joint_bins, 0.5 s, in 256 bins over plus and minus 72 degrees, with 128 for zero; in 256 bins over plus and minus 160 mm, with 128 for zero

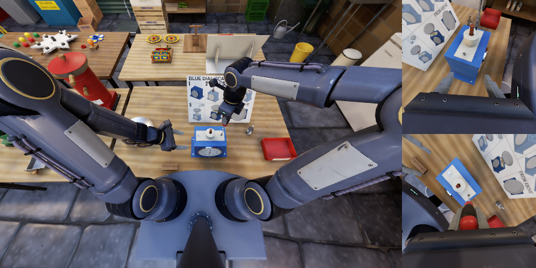R joints -13 15 16 111 -24 67 165, 365 -109 312, 1 0 -100, 83 -56 1, 29. L joints -6 23 -17 141 78 31 22, 321 89 186, 21 -67 -72, -96 -30 0, 72. Torso joints 573. Base. Head 0 62. Camera 37 0 788, 47 0 -88, 0 -100 0

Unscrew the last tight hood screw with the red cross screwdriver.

134 129 134 129 126 127 79 0 128 128 128 128 128 128 128 166 128 128 128 128 128 128
